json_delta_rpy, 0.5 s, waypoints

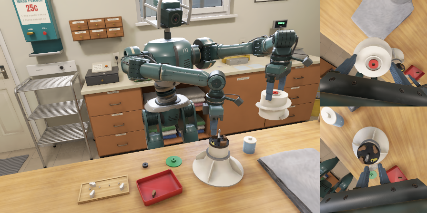R 534 -11 1052, -2 -2 -100, 91 -40 -1, 25. L 562 246 1170, 0 1 -100, 37 -93 -1, 93. Base. Camera 1155 -410 1508, -87 26 -43, 32 95 -7

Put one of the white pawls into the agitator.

{"right": {"position": {"x": 0.3, "y": -0.1, "z": -17.5}, "rotation": {"roll": 0.0, "pitch": -0.2, "yaw": 0.0}, "grip": 0.20}, "left": {"position": {"x": -0.2, "y": -0.6, "z": 1.2}, "grip": 0.77}, "base": {"forward": -0.4, "left": -0.1, "turn_left": 0.0}}
